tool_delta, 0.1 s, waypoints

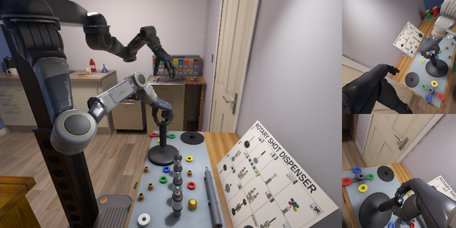R -39 366 705, 1 100 -1, 89 0 45, 24, tips 15 27 124, 23 64 125, 6 66 125, -10 43 56, -22 42 51. L -41 190 937, 0 100 0, -80 0 59, 96, tips 15 12 123, 24 -105 124, 6 -106 125, -10 -40 66, -22 -39 59. Base. Camera 565, 0 42 91, 100 0 0

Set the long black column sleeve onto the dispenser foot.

R500500543500500500486t501519494i499492498m500491497r500499500l500500500 L500500501500500500500t500500500i499500500m500500500r500500501l500500500 B500500500
